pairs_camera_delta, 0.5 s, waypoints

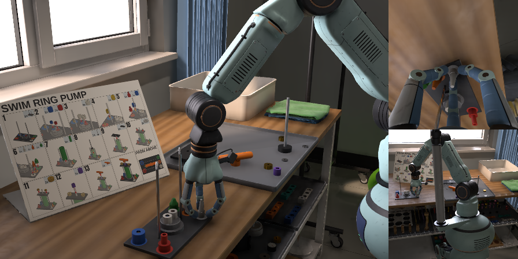R 18 193 1095, -3 93 36, 13 36 -92, 23, tips 0 -20 146, 17 10 147, -17 10 147. Base. Camera 565, 0 -95 -32

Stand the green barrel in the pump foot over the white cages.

position x=+0 y=-13 z=-4 grip=+1 thumb thumb_x=+0 thumb_y=+1 thumb_z=+0 index index_x=+0 index_y=+0 index_z=+0 middle middle_x=+0 middle_y=+0 middle_z=+0 | base forward=+0 left=+0 turn_left=+0.0
